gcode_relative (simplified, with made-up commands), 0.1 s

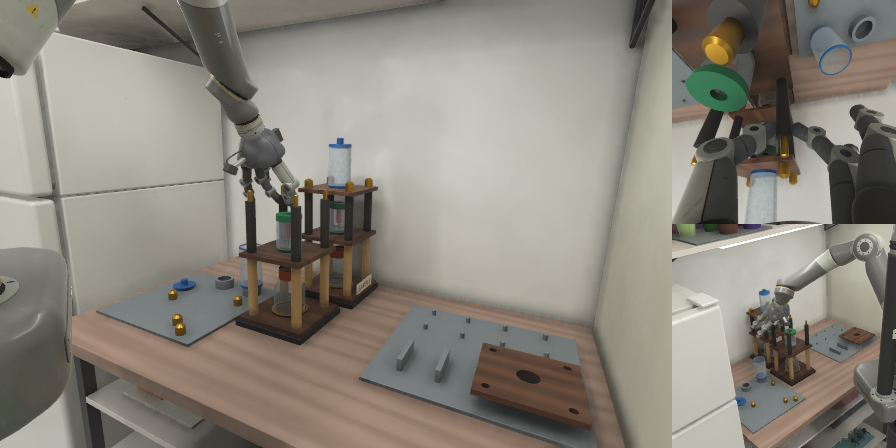R 596 401 285, 47 17 -87, -23 97 6, 20, tips 0 -23 175, 30 95 176, 0 20 178, -30 99 175. Base. Camera 187 -419 417, 56 80 -21, 82 -57 2

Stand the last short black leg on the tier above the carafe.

G91 G1 X0.3 Y0.0 Z8.4 A0.0 B0.0 C0.0 S35.5
M100 (thumb) 0.0 -7.7 0.0
M100 (index) 0.0 11.1 -6.0
M100 (middle) 0.0 8.7 0.0
M100 (ring) 0.0 9.6 -6.2
